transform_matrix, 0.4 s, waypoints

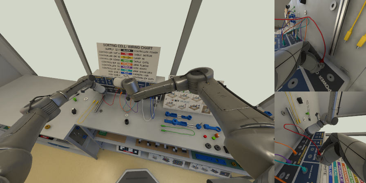R 706 107 1033, 75 -10 -65, 25 96 14, 0, tips 17 38 134, 18 58 135, 7 48 68, -11 46 60. L 816 305 863, 71 -4 -70, 38 86 34, 0, tips 17 -42 133, 17 -62 136, 7 -48 70, -11 -45 61. Base. Camera 136 0 1500, 72 -3 -69, -3 -100 0
right matrix: -0.608 0.250 0.754 0.706 0.269 0.958 -0.101 0.107 -0.747 0.141 -0.649 1.033; gripper: 0.000; thumb: 0.017 0.038 0.134; index: 0.018 0.058 0.135; middle: 0.007 0.048 0.068; ring: -0.011 0.046 0.060
left matrix: -0.591 0.384 0.710 0.816 0.511 0.859 -0.039 0.305 -0.625 0.339 -0.703 0.863; gripper: 0.000; thumb: 0.017 -0.042 0.133; index: 0.017 -0.062 0.136; middle: 0.007 -0.048 0.070; ring: -0.011 -0.045 0.061
base: 0.000 0.000 0.000

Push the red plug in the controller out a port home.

right matrix: -0.609 0.250 0.753 0.707 0.269 0.958 -0.100 0.107 -0.746 0.141 -0.651 1.032; thumb: 0.019 0.070 0.119; index: 0.024 0.028 0.119; ring: -0.011 0.046 0.061
left matrix: -0.588 0.374 0.717 0.826 0.503 0.864 -0.038 0.301 -0.634 0.338 -0.696 0.865; thumb: 0.021 -0.072 0.119; index: 0.024 -0.028 0.118; middle: 0.007 -0.049 0.068; ring: -0.011 -0.046 0.060
